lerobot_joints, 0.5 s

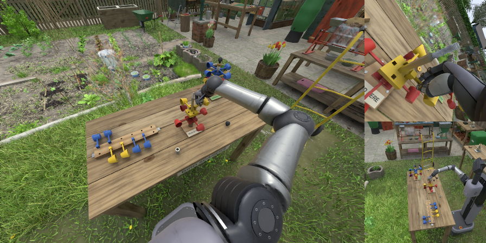R joints 120 84 59 98 -104 -58 22, 501 -413 175, -7 -9 -99, 99 -10 -6, 1, tips 12 31 104, 20 45 105, 5 45 105, -8 36 47. Torso joints 757. Base. Head -33 50. Camera 115 -45 646, 54 -35 -77, -54 -84 0
{"j1.pos": 120.2, "j2.pos": 84.0, "j3.pos": 58.8, "j4.pos": 97.7, "j5.pos": -104.4, "j6.pos": -58.5, "j7.pos": 21.9, "grip.pos": 2, "thumb_x.pos": 12.1, "thumb_y.pos": 31.2, "thumb_z.pos": 104.2, "index_x.pos": 20.0, "index_y.pos": 44.7, "index_z.pos": 104.6, "middle_x.pos": 4.7, "middle_y.pos": 45.3, "middle_z.pos": 104.7, "ring_x.pos": -8.2, "ring_y.pos": 35.8, "ring_z.pos": 46.8, "t1.pos": 757.3, "forward.pos": 0.0, "left.pos": 0.0, "turn_left.pos": 0.0, "pan.pos": -33.0, "tilt.pos": 49.9}

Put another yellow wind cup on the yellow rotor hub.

{"j1.pos": 119.7, "j2.pos": 84.4, "j3.pos": 58.5, "j4.pos": 96.6, "j5.pos": -101.5, "j6.pos": -56.6, "j7.pos": 20.9, "grip.pos": 0, "thumb_x.pos": 13.9, "thumb_y.pos": 44.4, "thumb_z.pos": 99.3, "index_x.pos": 18.1, "index_y.pos": 37.2, "index_z.pos": 101.3, "middle_x.pos": 4.8, "middle_y.pos": 38.8, "middle_z.pos": 101.3, "ring_x.pos": -8.2, "ring_y.pos": 35.8, "ring_z.pos": 46.8, "t1.pos": 757.4, "forward.pos": 0.1, "left.pos": 0.0, "turn_left.pos": 0.0, "pan.pos": -32.9, "tilt.pos": 49.9}
